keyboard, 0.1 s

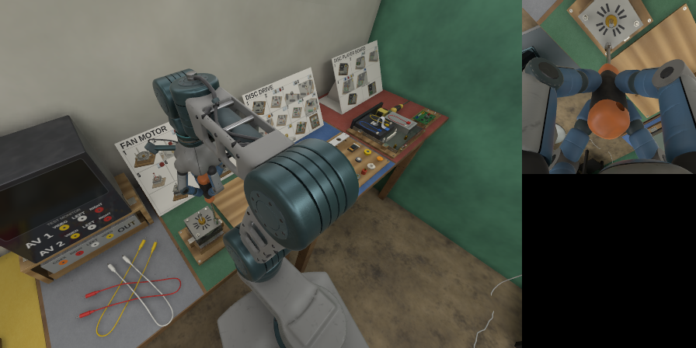R -143 471 377, 0 100 0, 70 0 72, 26, tips 0 -23 156, 22 0 156, 0 22 156, -21 0 156. Base. Camera 1563, 0 75 66, 100 0 0

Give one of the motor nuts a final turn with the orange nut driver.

> e11 x15 index 1 0 1 ring -1 0 1
